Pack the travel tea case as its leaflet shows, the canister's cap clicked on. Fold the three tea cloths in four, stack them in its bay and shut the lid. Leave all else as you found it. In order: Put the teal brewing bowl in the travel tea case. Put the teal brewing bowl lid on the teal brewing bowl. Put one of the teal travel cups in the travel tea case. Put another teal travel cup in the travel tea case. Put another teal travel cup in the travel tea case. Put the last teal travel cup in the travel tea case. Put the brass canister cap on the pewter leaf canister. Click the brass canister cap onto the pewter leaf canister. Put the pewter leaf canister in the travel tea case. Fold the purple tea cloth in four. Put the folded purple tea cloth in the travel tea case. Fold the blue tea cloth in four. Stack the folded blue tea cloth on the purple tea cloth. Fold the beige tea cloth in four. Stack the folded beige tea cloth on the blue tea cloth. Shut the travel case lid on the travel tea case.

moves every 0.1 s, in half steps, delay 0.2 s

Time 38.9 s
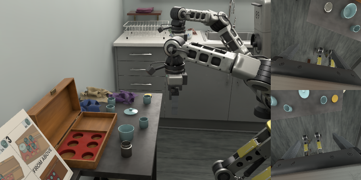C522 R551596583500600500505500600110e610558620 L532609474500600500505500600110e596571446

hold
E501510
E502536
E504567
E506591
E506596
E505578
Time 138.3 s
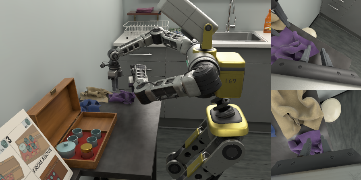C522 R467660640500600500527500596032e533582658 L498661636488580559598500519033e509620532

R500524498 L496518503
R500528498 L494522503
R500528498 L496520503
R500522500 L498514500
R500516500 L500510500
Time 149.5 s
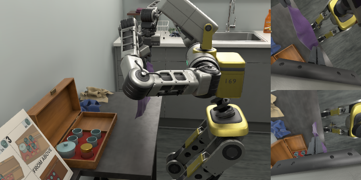C522 R514596571500600500599500487002e547533635 L509596530527594521561500420003e500580457

R501500510 L498500488
R502500514 L498500488e510492484
R502500514 L498500488e512486484
R501500510 L499500490e510488486
hold
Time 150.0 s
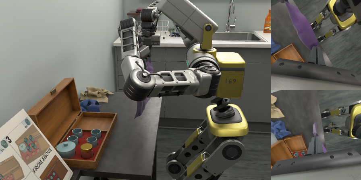C522 R515596573500600500599500487002e548534637 L508596528527594521560500420003e502580454

hold
R500500500
hold
hold
hold
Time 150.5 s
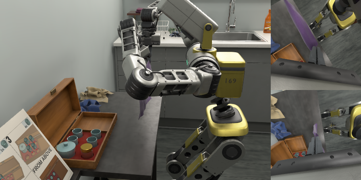C522 R515596575500600500599500487002e548534638 L508596527527594521561500420003e503578453

hold
hold
hold
hold
hold
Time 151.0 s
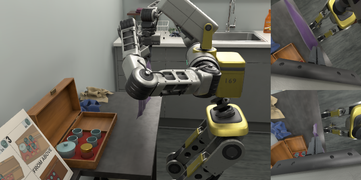C522 R515596575500600500599500487002e548534638 L508596527527594521561500420003e503578453

hold
hold
hold
hold
hold
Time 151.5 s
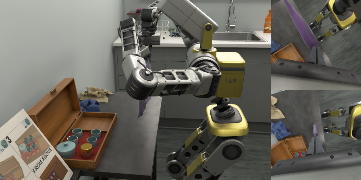C522 R515596575500600500599500487002e548534638 L508596527527594521561500420003e503578453

R504504499498500498500 L504504499
R510508499497500496500 L510508497498500500500
R518516496499500494500 L518514496494500501500
R525522492501502490500 L525522494492502501500
R531526492498502488500 L529526494492502501500
R533528491498500488500 L531528494492500501500
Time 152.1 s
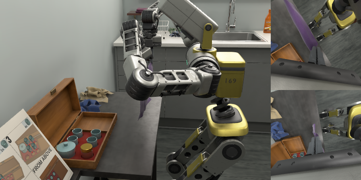C522 R518598574503600499599497487002e548535638 L511598526527595518560498420003e503578452

R533528491498500488500 L533528493492500501500
R531528492498500488500 L533528491492502501500
R531526494498500486500 L531528492492502501500
R529524494498500488500 L529526494492500501500
R522518495499500492500e495502497 L522518495494500501500
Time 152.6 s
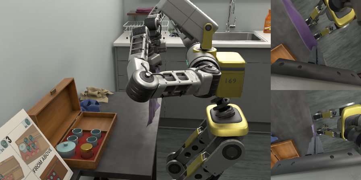C522 R526606572515599498598485486002e545536638 L520606524525596511560493420003e504580451

R514512496499500494500e499500496 L514512496496500501500
Le502494500
R502502500
hold
L500500500
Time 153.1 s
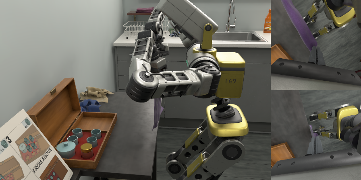C522 R531610571521598497597479487002e543537637 L524610523525597507560490421003e504579451

hold
hold
hold
hold
hold
